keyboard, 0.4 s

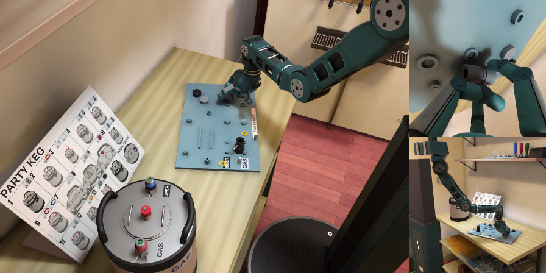R 88 866 1016, -53 81 25, -73 -59 34, 39, tips 0 30 106, 23 13 156, -23 13 157. Base. Camera 1705, 0 73 68, 100 0 0

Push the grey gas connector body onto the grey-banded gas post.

> r18 x15
